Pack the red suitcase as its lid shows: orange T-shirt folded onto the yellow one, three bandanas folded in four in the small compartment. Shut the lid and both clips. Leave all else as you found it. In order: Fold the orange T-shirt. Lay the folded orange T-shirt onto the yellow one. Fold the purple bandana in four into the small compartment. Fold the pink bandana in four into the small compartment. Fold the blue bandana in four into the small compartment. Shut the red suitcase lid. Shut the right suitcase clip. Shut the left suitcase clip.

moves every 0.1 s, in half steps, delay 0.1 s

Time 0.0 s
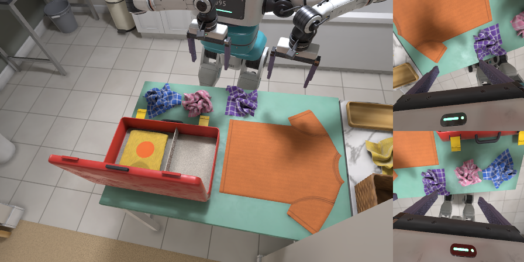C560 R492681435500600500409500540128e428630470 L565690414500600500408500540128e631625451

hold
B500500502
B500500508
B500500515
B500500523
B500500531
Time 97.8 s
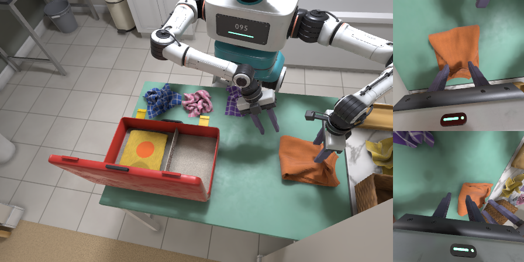C560 R547713372541586469588454489046e452644424 L584712347499600500519501598060e643651394

hold
R500500500500500498496 L486498499502508494482
R500500500500502496500 L474496496503516490500
R498502500498502494500 L465496492503520488500
R500502500498502494500 L465496492503520488500
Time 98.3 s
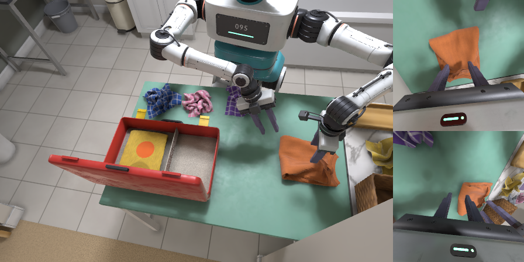C560 R547713372542585468587452488042e451644424 L581711346504600501527498596048e640650390

R500502500498502492500 L463494492503522488500
R500502498500502492500 L461494492503524486500
R500502498500500492500 L459496493503526486500
R502502500498502492500 L461498492503526486500
R502504500498502492500 L463498492503528484500
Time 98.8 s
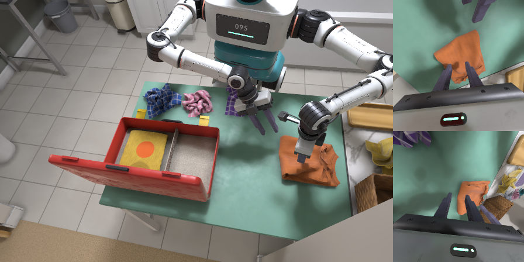C560 R547713371548581466583446488042e448647425 L570710344518598502547490588042e625648380

R500506498498502492500 L463498492503528484500e438484476
R500506498498502492500 L463498492503530484500
R500506500498502492500 L463496492503530484500e439480484
R500506500498502492500 L465498492505530484500e437474488
R500506498497502490500e488508505 L467498492505530484500e439472492
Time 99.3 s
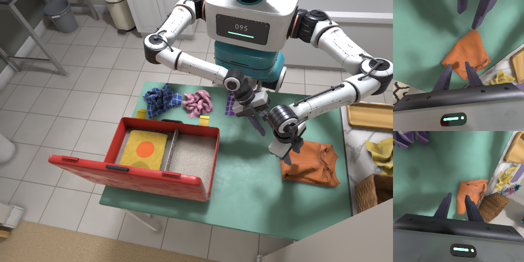C560 R547715371553577463579440488042e445650427 L560709342533594498567478571042e609644374

R502506498497502490500 L472500494503530484500e444474496
R502506500498502492500 L474500494503530484500e448482497
R502508500500504492500 L476500494507530482500e446486499
R502508498497504490500 L480502493511528481500e436484500
R502508498497502490500 L482504495513526481500
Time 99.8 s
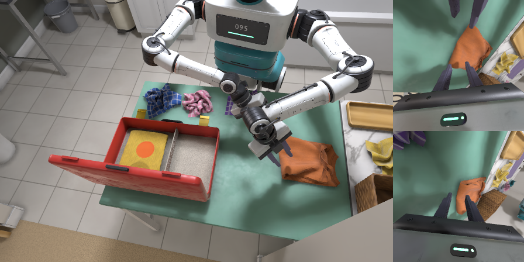C560 R548717371558571461573433487042e442654428 L553709340547588493579462548042e592638372

R502508498498502492500 L482504495515526481500
R502506498498502492500 L482506495515524479500
R502508498498502492500 L482508495515524479500e438504508
R504508498497500490500 L484510495515524481500e440502510
R506510498497500490500 L486512495513522483500e446508509
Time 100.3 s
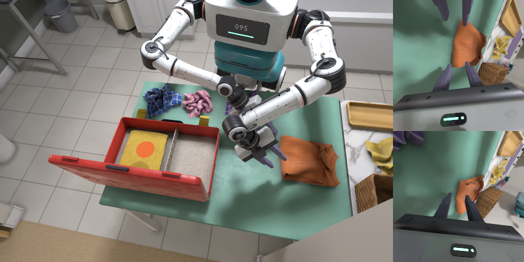C560 R548719370563565458567427487042e439659429 L548711339561579492578442523042e575639373

R506512496498500492500 L488516497513522483500
R506512498498502492500 L490516497513522481500
R506510498498502492500 L494516496513520483500
R506510498498500492500 L494518496513520483500
R506510498498500494500 L496518498511518485500
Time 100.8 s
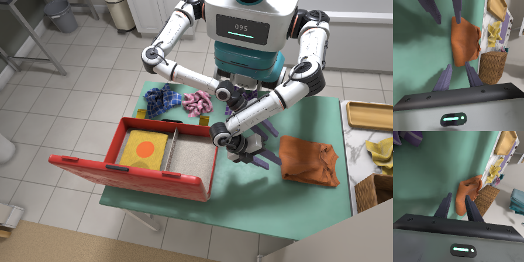C560 R550722370568559456561422488042e438667431 L545715338571569488569428499042e563644375

R506512498500500494500 L498522500509516485500
R506510498500500494500 L506536498503510482500
R506510500498500494500 L512550497499504480500
L508536500
L502512500498500496500
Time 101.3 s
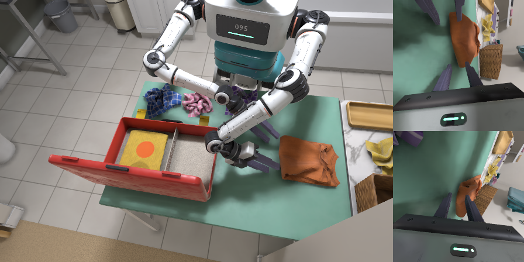C560 R551725369571555455557418489042e438673432 L547724337581557485556418489042e554653377

hold
L500500500
R500500498500500500506 L502500498500500502512
R504500498 L506500498
R508502498 L510500499
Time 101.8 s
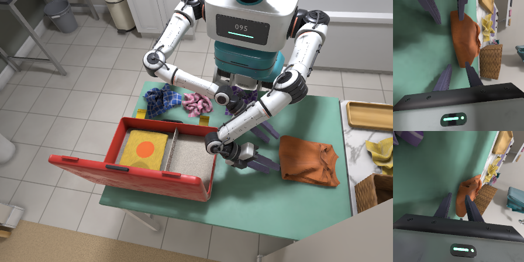C560 R551725369571555455557418490042e438673432 L547725337581557484556418490042e554655378

R510502497500500498500 L510500499
R510500497 L510500499
R510500497 L512500497502500500500
R510500497e510502495 L512500497
R510500497500502498500e508500496 L512500499
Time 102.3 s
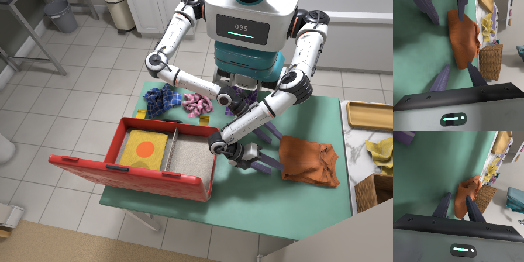C560 R554725368571554455556418490048e439674431 L550725336580557485556418489054e557654376

R510500497e508500496 L512500499
R510500497e506504498 L512500497
R510502495e508506498 L510500497
R510502497e508504498 L510500497
R510500497e506502498 L510500497
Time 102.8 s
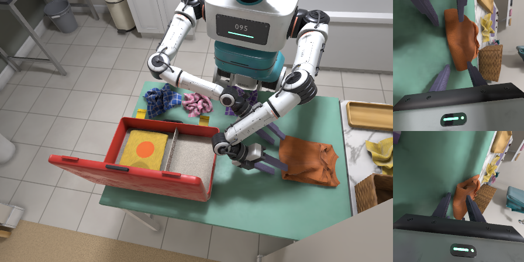C560 R557725367571553455555417489048e442675430 L553725336580557485556418489054e559653375

R510500497e506504498 L512500497500500502500
R510500497 L512500497
R510500497 L512500497
R510502497 L512500497e502492498
R510502497 L512500497
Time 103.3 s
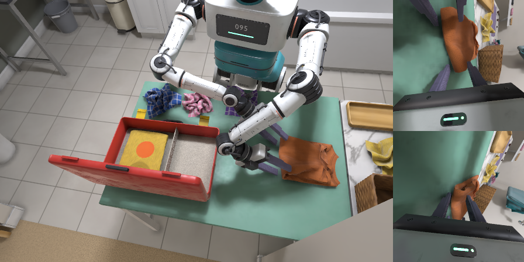C560 R559725367571553455555417489048e444676429 L556725335580558485557419489054e563652374

R510500497 L510500499
R510502497 L510502497
R510502497 L510500497
R510502499 L512500499
R512502497 L512500497
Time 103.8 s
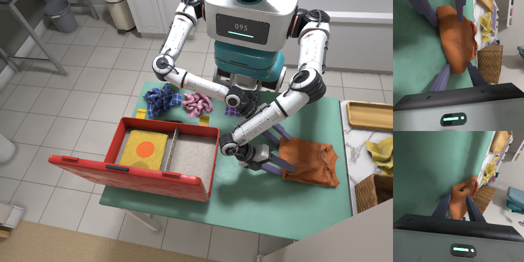C560 R562725366571553455555417489048e446676428 L559725335580558485557419489054e564650374

R512502497 L512500497
R496500500 L496500500
hold
hold
hold
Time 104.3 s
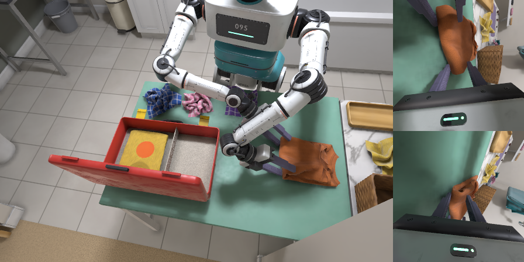C560 R562725366571553455555417489048e447677428 L559725335580558485557419489054e565650373

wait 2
R508500500 L508500498
R514500499500498502500 L514500497
R518498499 L514500497
R514500497500500502492 L512500497500500502490
R508502498 L508502498
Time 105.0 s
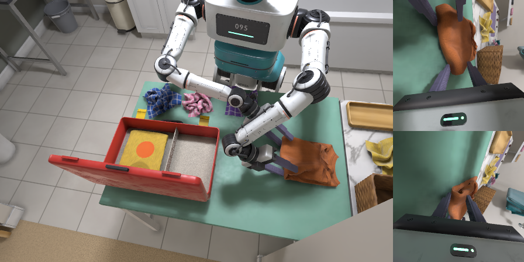C560 R564725366571554455556418490048e449676427 L561725334580558485557419489054e567650373

R502504500500500500484 L504504500500500500490
R498504500 L500508502500500498490
R498506500500500500490 L498508500500500500490
R498506500500500500490 L498506500500500500490
R498506500500500500492 L498506500500500500490
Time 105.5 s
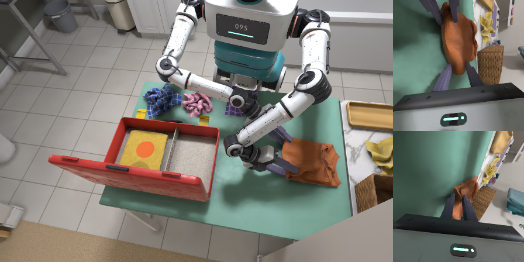C560 R565726366571554455556418489022e450677427 L562726334580558485557419489043e568650373

R496506500 L498508500500500500490
R498506500 L498508500500500500490
L498504500500500500490
L498502500500500500490
L500500500
